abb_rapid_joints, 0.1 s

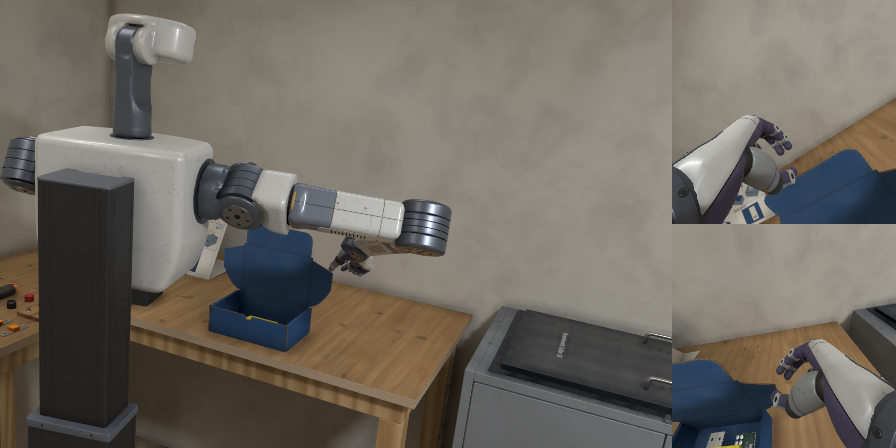R joints 33 88 -58 119 24 -23 122, 522 -347 1063, 39 61 -69, 84 -54 0, 24, tips 15 28 124, 23 67 125, 6 67 125, -9 40 66, -21 39 60. L joints 64 -4 -72 96 -2 -89 67, 572 -171 1170, 50 -10 -86, -84 17 -51, 26, tips 15 -26 124, 24 -67 125, 6 -67 125, -10 -40 66, -21 -39 60. Torso joints 821. Base. Camera -1173 -608 1630, 95 16 -26, 19 -98 10
T_ROB_R: MoveAbsJ [33.2,88.5,-58.2,119.5,23.6,-23.2,122.5], vmax, fine, tool0;
T_ROB_R: g_MoveTo 24.0;
T_ROB_R: Set_thumb [15.0,27.6,124.0];
T_ROB_R: Set_index [23.4,66.5,125.1];
T_ROB_R: Set_middle [6.3,66.8,124.9];
T_ROB_R: Set_ring [-9.4,40.5,66.0];
T_ROB_R: Set_little [-21.4,39.0,60.1];
T_ROB_L: MoveAbsJ [63.7,-4.1,-71.6,95.9,-1.6,-88.9,66.7], vmax, fine, tool0;
T_ROB_L: g_MoveTo 25.8;
T_ROB_L: Set_thumb [15.1,-26.4,124.1];
T_ROB_L: Set_index [24.1,-67.3,124.9];
T_ROB_L: Set_middle [6.4,-67.1,125.3];
T_ROB_L: Set_ring [-9.8,-40.1,66.2];
T_ROB_L: Set_little [-21.5,-39.0,59.6];
Set_torso [820.9];
Set_base [0.0,0.0,0.0];

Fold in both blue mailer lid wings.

T_ROB_R: MoveAbsJ [33.4,88.6,-58.0,119.7,24.2,-23.4,122.0], vmax, fine, tool0;
T_ROB_R: g_MoveTo 24.4;
T_ROB_R: Set_thumb [15.1,27.5,123.9];
T_ROB_R: Set_index [23.4,66.7,125.1];
T_ROB_R: Set_middle [6.2,66.7,125.5];
T_ROB_R: Set_ring [-10.1,40.6,65.9];
T_ROB_R: Set_little [-21.1,39.8,59.6];
T_ROB_L: MoveAbsJ [64.3,-3.2,-73.9,95.8,-1.1,-88.1,69.0], vmax, fine, tool0;
T_ROB_L: g_MoveTo 25.7;
T_ROB_L: Set_thumb [15.1,-27.4,124.1];
T_ROB_L: Set_index [24.1,-68.3,124.9];
T_ROB_L: Set_middle [6.4,-66.1,125.3];
T_ROB_L: Set_ring [-9.8,-40.2,65.6];
T_ROB_L: Set_little [-21.3,-39.0,59.7];
Set_torso [819.3];
Set_base [-0.1,0.0,0.0];
